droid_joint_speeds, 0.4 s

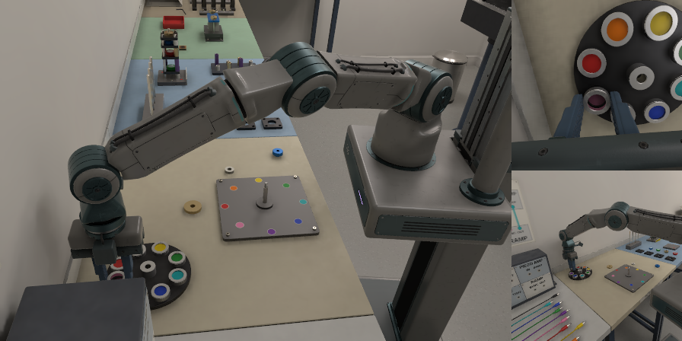R joints -40 69 -20 47 21 67 104, 649 379 885, 0 1 -100, -99 -17 0, 32. Torso joints 555. Base. Camera 414 880 1490, 0 -81 -58, -100 -3 5

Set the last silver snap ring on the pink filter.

[0.00, 0.03, 0.01, 0.00, 0.00, -0.03, 0.00, 0.62, 0.000, 0.000, 0.000, 0.000]
